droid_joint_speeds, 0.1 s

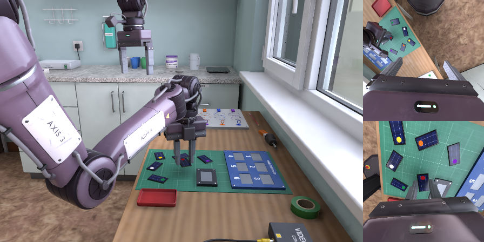R joints 21 -7 -15 85 -1 -107 134, 536 -82 43, 0 0 -100, 90 -45 0, 30. L joints 124 26 -121 86 -75 34 154, 540 148 270, -2 -7 -100, -13 99 -7, 110. Torso joints 739. Camera 40 -611 417, 64 70 -33, 74 -67 0

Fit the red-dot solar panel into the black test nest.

[0.12, 0.16, 0.19, -0.08, 0.30, -0.01, 0.28, 0.75, 0.00, 0.00, 0.00, 0.00, 0.00, 0.00, 0.00, 0.00, 0.000]
